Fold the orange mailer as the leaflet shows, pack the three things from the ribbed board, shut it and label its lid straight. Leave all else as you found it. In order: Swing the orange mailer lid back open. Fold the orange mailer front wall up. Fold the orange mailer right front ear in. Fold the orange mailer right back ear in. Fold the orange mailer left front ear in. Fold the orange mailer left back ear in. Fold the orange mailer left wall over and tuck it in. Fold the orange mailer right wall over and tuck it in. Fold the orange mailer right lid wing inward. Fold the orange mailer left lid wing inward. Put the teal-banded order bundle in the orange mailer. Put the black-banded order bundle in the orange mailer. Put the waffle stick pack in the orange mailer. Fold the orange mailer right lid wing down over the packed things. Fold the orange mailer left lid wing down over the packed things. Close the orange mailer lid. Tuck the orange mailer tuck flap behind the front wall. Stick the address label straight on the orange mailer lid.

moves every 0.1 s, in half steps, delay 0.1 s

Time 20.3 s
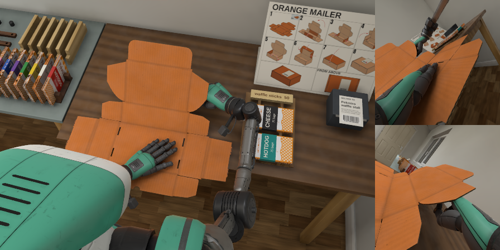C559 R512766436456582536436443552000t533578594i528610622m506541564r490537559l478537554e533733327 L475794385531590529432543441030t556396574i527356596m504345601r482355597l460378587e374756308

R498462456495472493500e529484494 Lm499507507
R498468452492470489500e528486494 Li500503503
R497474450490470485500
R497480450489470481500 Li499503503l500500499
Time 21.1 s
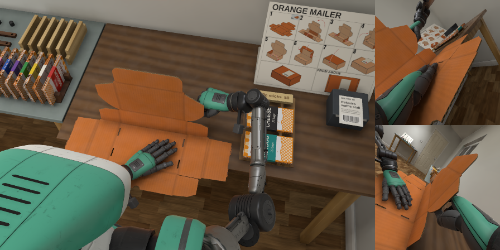C559 R510757414467594511411465528000t533578594i528610622m506541564r490537559l478537554e543730323 L475794385531591528432542440029t556396574i527357597m504347602r482356598l460379588e374756308

R492514451497492490500 Ll500498497
R490522453497494494500 Ll500498496
R490528455497498494500i501500500 Ll500498495
R491532459t500499501 Li500501502r500503504l500497494
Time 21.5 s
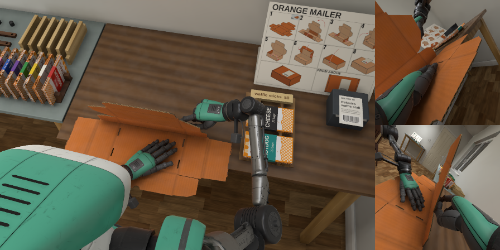C559 R509761404472596508408471526000t533578594i528611621m506541564r490537559l478537554e546733315 L475794385531591528432542440030t556396574i527356597m504346602r482356598l460378586e374756308

R491536459499502496500 Ll499498496
R491538461499504494500i502499500 Lr500503503l500500501
R494532471i501498500 Li500502502m499506506r500506506l500502503
R498518486500502498500i501498500 Li500503503l500501502
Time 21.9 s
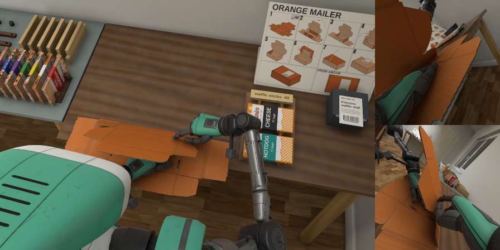C559 R507768396475596508408474528000t533578595i529613620m506541564r490537559l478537554e548737306 L475794385531591528432542440029t556396574i527356597m504347602r482356598l460377585e374756308

Ri501496501 Li500502502r500503503
hold
Ri502496502 Lr500502502
R501492510 Li500501500r500502502
R505466526500498500500i503495502 Li500501500m500505505
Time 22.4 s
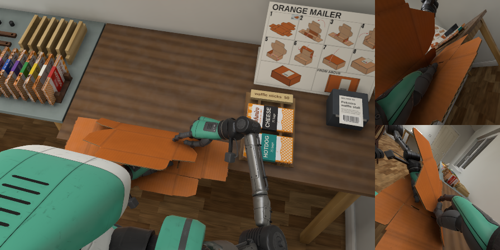C559 R507768396474596508408473529000t533578595i528613620m506541564r490537559l478537554e548737306 L475794385532591528432542440029t556396574i527357598m504347602r482356598l460377585e374756308

R510452543500496502500i502494502 Li500501500r500502502
R515454554501496504500i501495502 Li500501499r500502502
R523472566503504506500i500497501 Li500500498
R533486580505514509500 Li500499497r500502502
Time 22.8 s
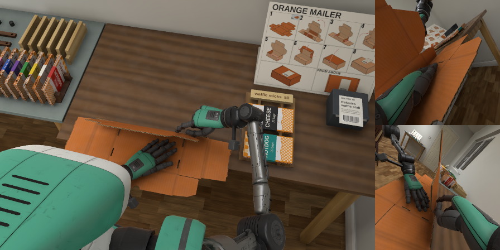C559 R509760405472596508408471527000t533578595i530607622m506541564r490537559l478537554e546732317 L475794385531591528432542440029t556396574i527357597m504347602r482356598l460377585e374756308

R543496583506524511500i499500500 Li500499496r500502502
R548500572505530509500i499503499 Li501498496r500502502
R556502543503530506500 L498508500i501498495
R568502507502524502500 L498502498i500500499
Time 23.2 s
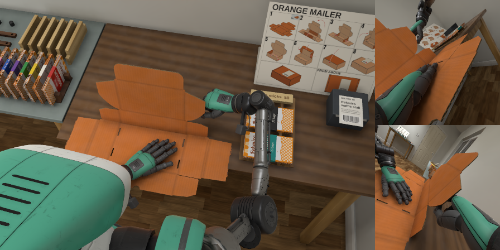C559 R518759420467593516416463541000t533578595i529608622m506541564r490537559l478537554e543729324 L475795385531591528432542440031t556396574i527355594m505346600r482355596l460377585e374756308

R582504479500520498500i500501500e537498461 L498494500i499502503m499507508
R593504470499516496500 L498484500i499504506r500503503
R589506470499512496500 L498480500i500502504r500502503
R571506475499510496500 L498478500i500500501r500499499
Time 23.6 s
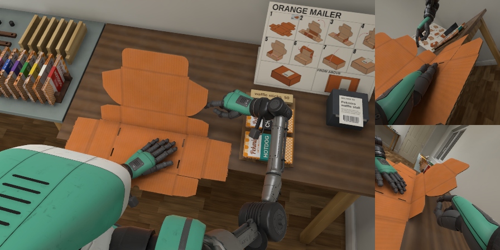C559 R535760416470593520422464552000t533578595i529610622m506541564r490537559l478537554e550728316 L475792385530592527431540439027t556396574i527357596m504350606r482357599l460377585e374756308

R543508472498510498500 L492480503498502500500m500501500r500498498
R515508464500510500500 L485480508496508503500m500496495
R495510448500508502500 L472482514497516504500m501494494
R487510431502508502500 L456482520495524507500
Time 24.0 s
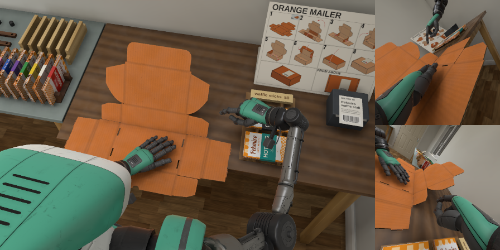C559 R543761410473594522426465557000t533578595i529610622m506541564r490537559l478537554e554731306 L472788386529593524428538441028t556396574i527356596m504350605r482356598l460377585e369754314

R481510416503506504500 L443482526493532509500
R477510404503506506500 L436482533493536509500
R479512402503506506500 L436486535493536509500
R479514404505506505500 L442488536495534507500
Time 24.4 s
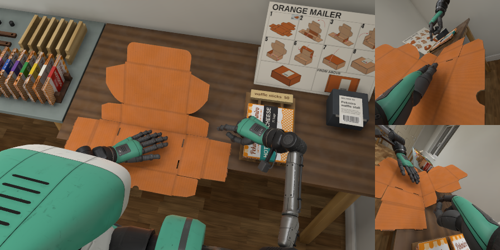C559 R539764392472593525430462560000t533578595i529610622m506541564r490537559l478537554e556734283 L461785391527595514415531458030t556396574i527356596m505347602r482356598l460377585e353739333

R476516412505506505500e495498398 L452494533497532504500
R473518419503506506500 L462498531498528500500
R464520426503504506500 L469504526500526498500
R455520431503504506500 L471506524500526498500
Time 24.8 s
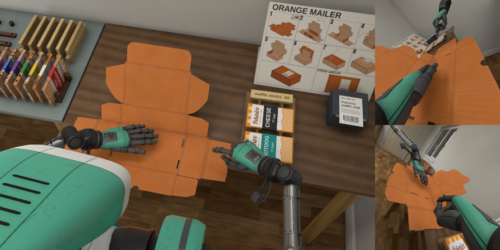C559 R534767374470591530434458562000t533578595i529610622m506541564r490537559l478537554e553734263 L451784397527596507407528477030t556396574i527356596m505347602r482356598l460377585e349731341

R443522433503504506500 L475510521499526496500
R435522436505506505500 L479512523499524496500
R427524439505506507500 L481516521499524494500
R422526442505506507500 L484518518501524492500
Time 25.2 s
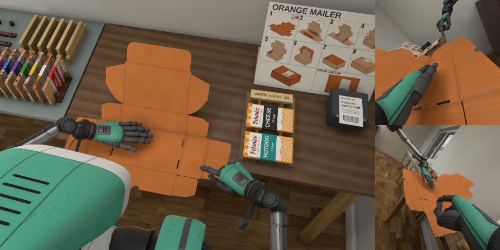C559 R521771361468588534438453563000t533578595i529610622m506541564r490537559l478537554e542735247 L446786402531595502405531495030t556396574i527356596m505347602r482356598l460377585e353732343

R416528442505504507500 L488522516501522490500
R410526443507504505500 L490526515499522490500
R428520457505504505500 L494520513499518490500
R463510481 L499510506
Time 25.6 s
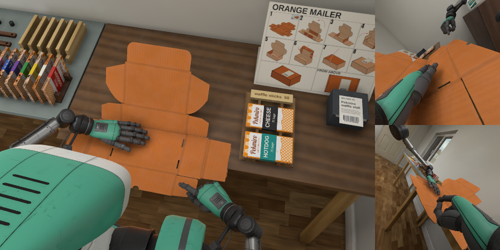C559 R504777349466585539443448563000t533578595i529610622m506541564r490537559l478537554e529734234 L444790405538592496408538510030t556396574i527356596m505347602r482356598l460377585e360735346

R491504495
hold
hold
hold
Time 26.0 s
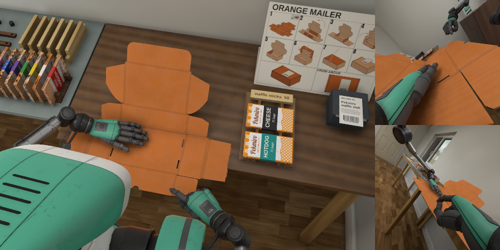C559 R501778348465585540444447564000t533578595i529610622m506541564r490537559l478537554e528734234 L444791406539592495409539512030t556396574i527356596m505347602r482356598l460377585e361736346

R470518486502502502500 L498508498
R442536471506504503500 L498518498
R430542471507506505500 L496522499
R431540481507506505500 L496520499
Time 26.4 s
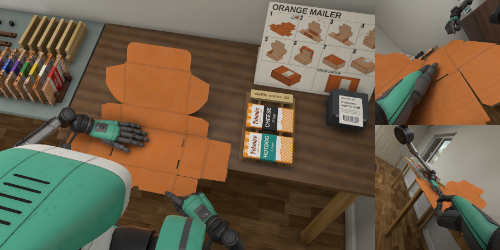C559 R494782345464583543446444563000t533578595i529610622m506541564r490537559l478537554e520734230 L444793406539592495409540512030t556396574i527356596m505346601r482355597l460377585e362736346

R434540490505504505500 L496520499500498502500m500501501
R439538498505504505500 L496520499i500502503
R442534506504502503500 L496520499i500503504m499503504
R443534511504502503500 L496520499i500504505m499504505r500504505l500501501
